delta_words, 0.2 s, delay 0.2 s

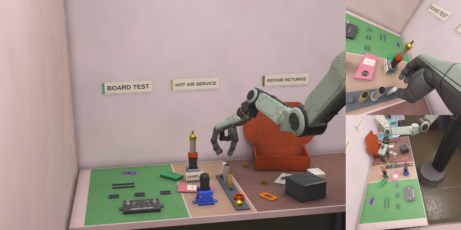R 197 604 1796, -3 100 2, -87 -4 49, 27, tips 20 34 149, 30 79 150, 8 79 150, -13 48 80. Camera 733, -1 24 97, 100 2 0

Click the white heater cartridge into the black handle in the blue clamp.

R down 16 away 1 tipnear 1 ccw 5 tipright 2 open 1t500500500i500500500m500500500r500500500
